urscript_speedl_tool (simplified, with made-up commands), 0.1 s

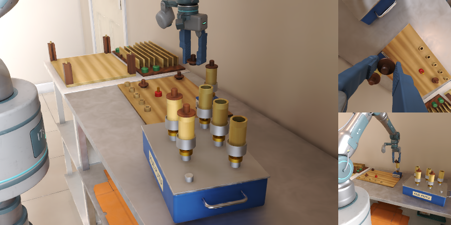R 57 365 1173, 1 100 1, -78 0 63, 40. Base. Camera 572, 0 43 90, 100 1 0

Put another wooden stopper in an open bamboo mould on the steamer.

speedl(in_tool([0.192, -0.196, -0.043, 0.00, 0.00, 0.00]), a=5)
rq_move(171)
set_base([0.000, 0.000, 0.00])
